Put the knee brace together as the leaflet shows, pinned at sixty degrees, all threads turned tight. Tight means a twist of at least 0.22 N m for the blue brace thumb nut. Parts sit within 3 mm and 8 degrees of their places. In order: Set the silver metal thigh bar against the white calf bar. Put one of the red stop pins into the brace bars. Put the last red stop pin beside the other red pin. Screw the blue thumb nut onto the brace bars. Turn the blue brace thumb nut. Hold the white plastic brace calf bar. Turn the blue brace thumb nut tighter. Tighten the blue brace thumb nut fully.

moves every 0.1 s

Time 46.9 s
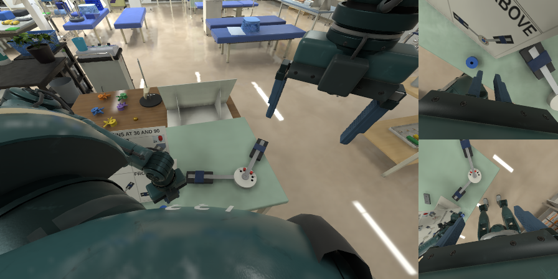C549 R541553300500600500586500448110e602516259 L466647302500600500583500555026e402560319 E531549

L465509483500504500500
L478514489500503500500
L490513495
L497507499
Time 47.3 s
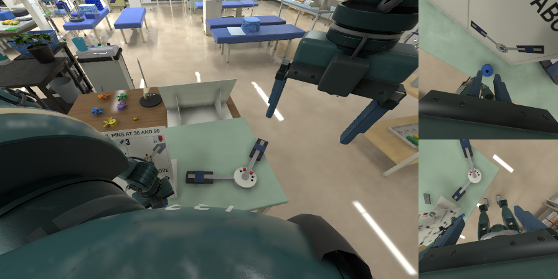C549 R541553300500600500586500448110e602516259 L458651298500600500585500553026e396556313 E531549

hold
hold
L500506499500496500528
L501512498500491500500
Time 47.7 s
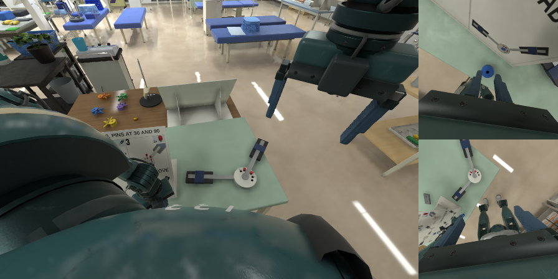C549 R541553300500600500586500448110e602516259 L458652297500600500584500554028e396557314 E531549

L501517497500490500500
L501520498501493500500e509511507
L500519499501496500500
L500516501
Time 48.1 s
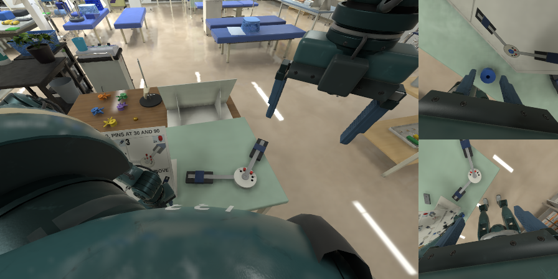C549 R541553300500600500586500448110e602516259 L458660297500600501578500563054e399562316 E531549

L500509500
L500503500
L500500500
hold
L500500500500500500460
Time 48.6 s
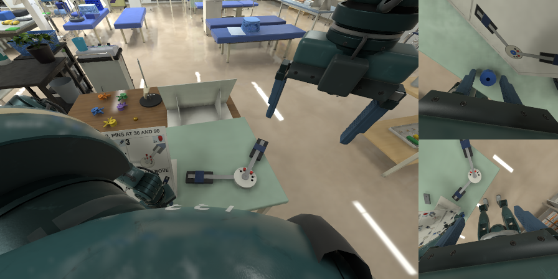C549 R541553300500600500586500448110e602516259 L458662297500600500577500563054e400563316 E531549

L500500500500500500460
L500500500500500500460
L500500500500500500461
hold
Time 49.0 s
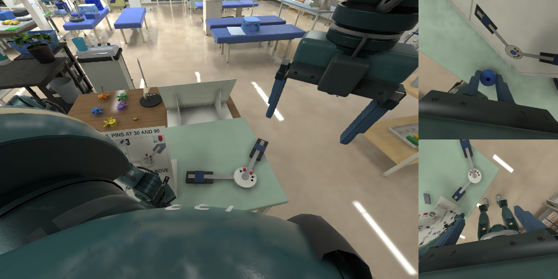C549 R541553300500600500586500448110e602516259 L458662297500600500577500563033e400563316 E531549

hold
L500498500
L501488500
L505475502500499500500
L517467507499497500500
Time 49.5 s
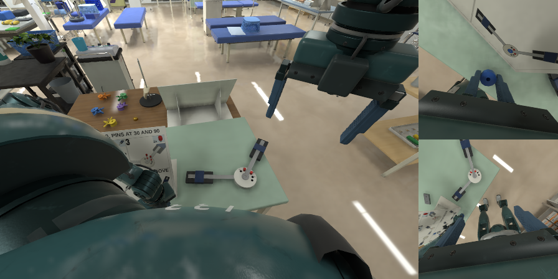C549 R541553300500600500586500448110e602516259 L459659297500600501577500563033e399561315 E531549

L531466513500494500500
L543476518500492500500
L549487521500491500500
L551495522500490500500e541519525
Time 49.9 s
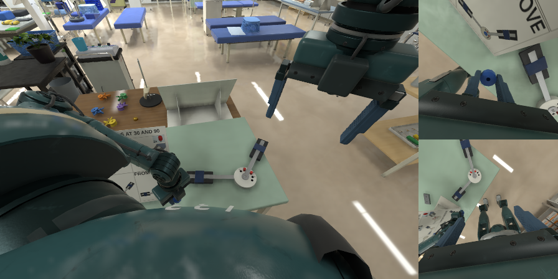C549 R541553300500600500586500448110e601516259 L475647304500600500570500571033e407564322 E531549

L552498522500490499500e544517523
L552499522500490499500
L552500522500490499500
L552500522500490500500
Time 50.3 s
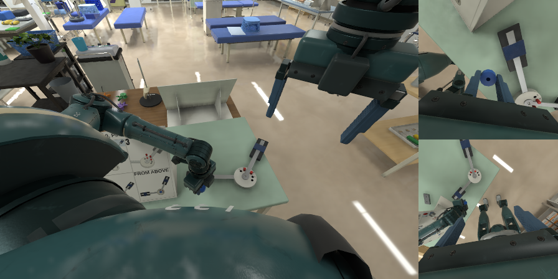C549 R541553300500600500586500448110e601516259 L496646313500600500559500581033e425571330 E531549

L551499522501490500500
L551499522501490499500e546507508
L551500522500490499500
L550500522500490499500
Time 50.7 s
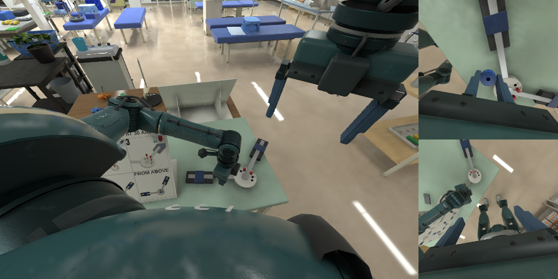C549 R541553300500600500586500448110e601516259 L518646322500600500547500588033e445575334 E531549

L549501521500490500500
L545503520501491500500
L539506517501493499500
L527511512501495499500
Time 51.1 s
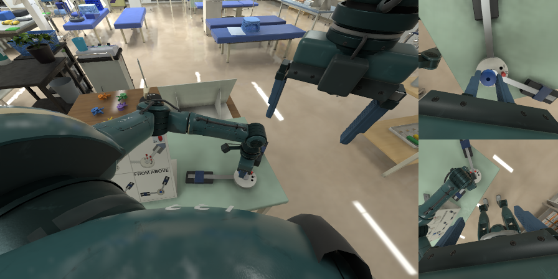C549 R541553300500600500586500448110e601516259 L537648330499600500535501594033e463578332 E531549

L515514507
L505511503
hold
hold
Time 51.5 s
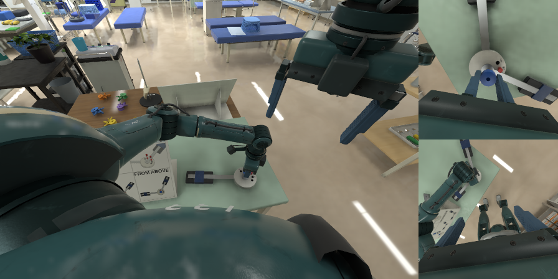C549 R541553300500600500586500448110e601516259 L541651332500600500533500594033e467579331 E531549

L499500500500499500500
hold
L500500500
hold
L501503499
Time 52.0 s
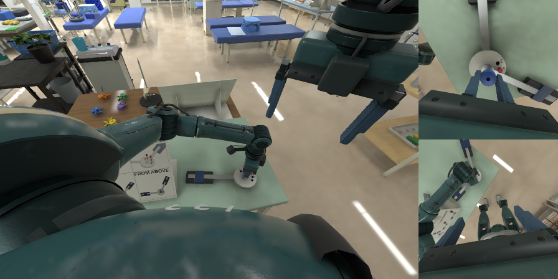C549 R541553300500600500586500448110e602516259 L541652332500600500532500595033e467580331 E531549

L500506498e502499500
L500506498
L500504500
L500504500
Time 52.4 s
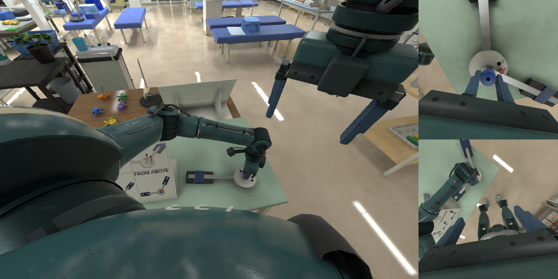C549 R541553300500600500586500448110e602516259 L541654331500600500532500595033e468580331 E531549

L500504500
L500503500
hold
hold
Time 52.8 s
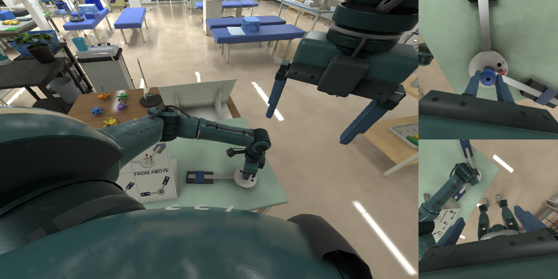C549 R541553300500600500586500448110e602516259 L541655331500600500532500595033e468580330 E531549

L500501500500523500500
L500501500499546500500
L500501500499557500500e503490505
L500501500499557500500
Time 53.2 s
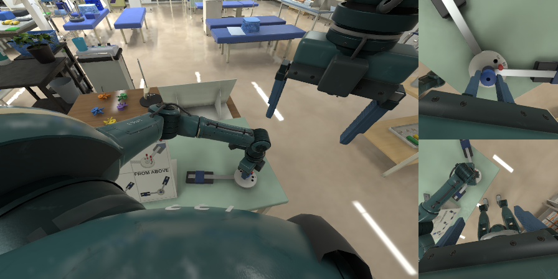C549 R541553300500600500586500448110e602516259 L541655331500600500575500566033e468578332 E531549

L501500500499558500500
L500500500499558500500
L500500500499557501500e505490504
L500500500499557501500
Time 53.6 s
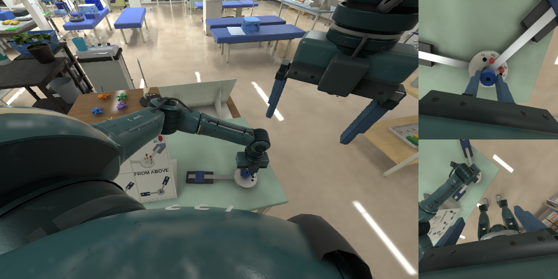C549 R541553300500600500586500448110e602516259 L541655331500600500599500490033e469574333 E531549

L501500500499557501500
L500500500499558501500e505492502
L500500500499558501500
L500500500500557501500
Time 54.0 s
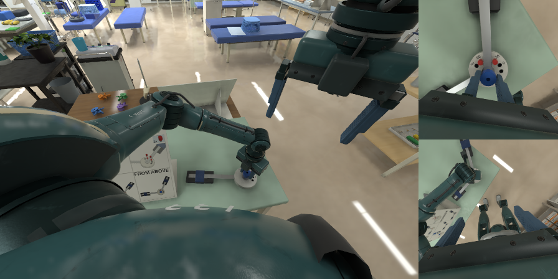C549 R541553300500600500586500448110e602516259 L541655331500600500560500420033e471571334 E531549

L501500500500557501500e504492502
L501500500499558501500
L501500500499558501500
L500500500499557500500e503494501
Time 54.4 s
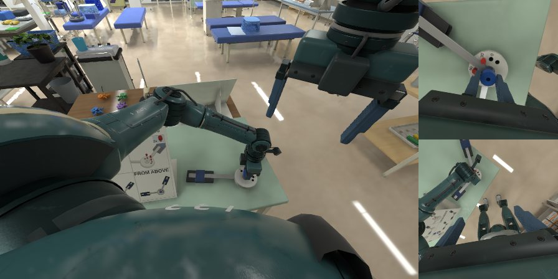C549 R541553300500600500586500448110e601516259 L541655331499600500482500402033e472568335 E531549

L500500500499557500500
L500500500499558500500e503492502
L500500500499558500500
L500500500499557501500
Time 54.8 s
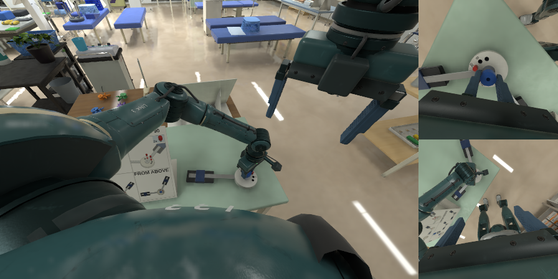C549 R541553300500600500586500448110e602516259 L541655332500600500415500447033e473566335 E531549

L500500499499557501500e503495500
L500500499499558501500
L500500499499558501500
L500500500499557501500e504495500
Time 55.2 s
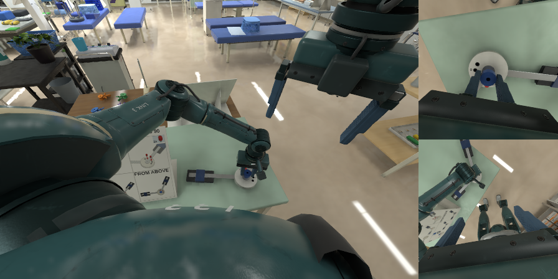C549 R541553300500600500586500448110e602516259 L541655331500600500404500527033e474564336 E531549

L500500500499557501500
L500500500500558501500
L500500500500558501500e502493501
L500500500500554501500
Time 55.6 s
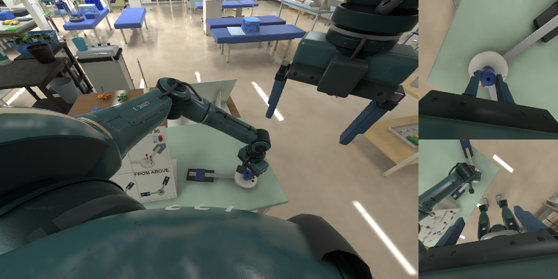C549 R541553300500600500586500448110e602516259 L541655331500600500454500589033e476563336 E531549

L500500500500534500500
L500500500500514500500
hold
hold
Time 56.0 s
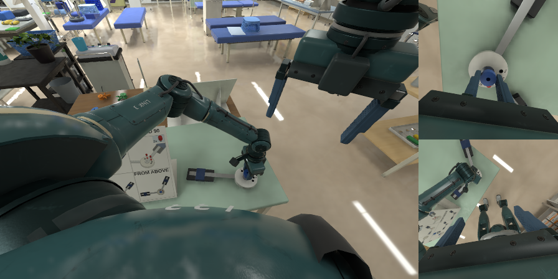C549 R541553300500600500586500448110e601516259 L541655331499600500484500599033e476562336 E531549

R500500500500500500460 L500500501500500500517
R500500500500500500460
R500500500500500500460
R500500500500500500460
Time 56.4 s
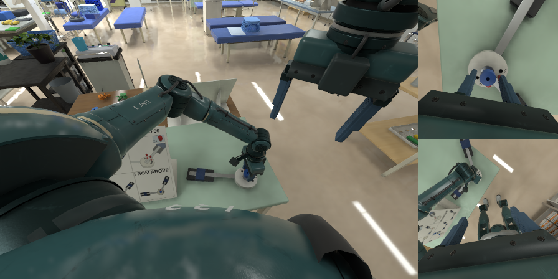C549 R541553300500600500586500448090e601516259 L541655331499600500484500599050e476562336 E531549

R500500500500500500460
hold
hold
hold
